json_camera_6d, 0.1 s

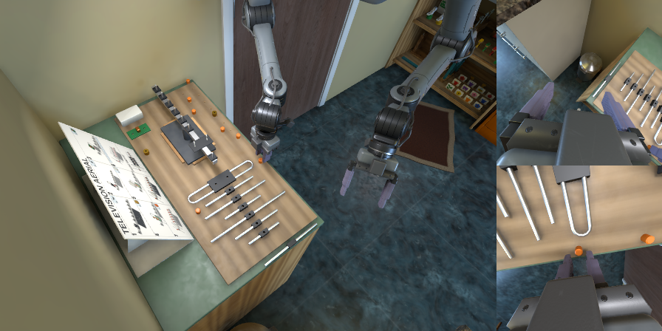R 51 -38 1116, -4 54 84, -60 -69 41, 28. L 311 84 862, -24 92 31, -94 -30 15, 94. Base. Camera 967, 4 -54 -84
{"right": {"position": [0.051, -0.038, 1.116], "rotation": [-0.798, 0.493, -0.347, -0.601, -0.686, 0.410], "gripper": 0.028}, "left": {"position": [0.311, 0.084, 0.862], "rotation": [-0.236, 0.254, -0.938, -0.941, -0.303, 0.154], "gripper": 0.094}, "base": [0.000, 0.000, 0.000]}

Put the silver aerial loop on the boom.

{"right": {"position": [0.039, -0.052, 1.076], "rotation": [-0.798, 0.493, -0.347, -0.602, -0.685, 0.410], "gripper": 0.060}, "left": {"position": [0.311, 0.084, 0.862], "rotation": [-0.236, 0.254, -0.938, -0.941, -0.302, 0.154], "gripper": 0.094}, "base": [0.000, 0.000, 0.000]}
